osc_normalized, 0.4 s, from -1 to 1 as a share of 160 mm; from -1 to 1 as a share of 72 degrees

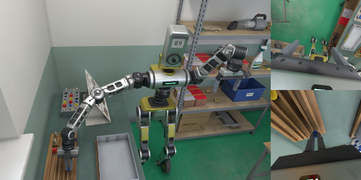R 440 -687 67, 37 -6 -93, 15 99 -1, 11. L 438 161 545, 0 0 -100, 0 -100 0, 110. Base. Camera 1209 -538 1109, -80 21 -56, 21 97 7

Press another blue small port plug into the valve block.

[-0.563, -0.031, 0.095, 0.005, 0.000, 0.405, 1.00, 0.000, 0.000, 0.000, 0.000, 0.000, 0.000, -1.00, 0.000, 0.000, 0.000]
